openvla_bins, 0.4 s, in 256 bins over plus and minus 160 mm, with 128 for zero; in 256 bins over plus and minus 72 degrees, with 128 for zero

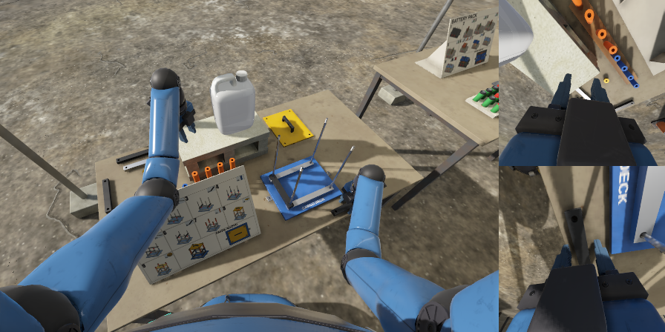R 400 161 919, 0 58 81, -42 -74 53, 45. L -222 -115 813, 4 52 85, -47 76 -45, 40. Base. Head 0 54. Camera 859, 0 -58 -81

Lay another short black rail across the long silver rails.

128 130 131 128 128 128 15 128 128 128 128 128 128 109 128 128 128 128 128
